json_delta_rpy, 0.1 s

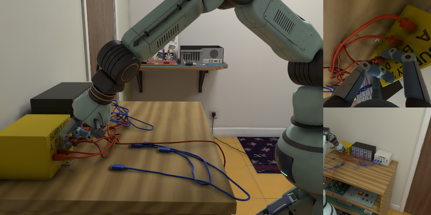R 643 206 868, 51 -21 -83, 85 -2 53, 30, tips 0 28 102, 22 7 142, -16 6 144. Base. Camera 405 944 1160, 2 -96 -26, -100 -2 -1

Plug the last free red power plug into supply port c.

{"arm": {"position": {"x": -2.6, "y": 1.3, "z": 7.8}, "grip": 0.23, "index": {"index_x": -1.6, "index_y": 0.0, "index_z": 0.9}, "middle": {"middle_x": 1.7, "middle_y": -2.1, "middle_z": 0.3}}}
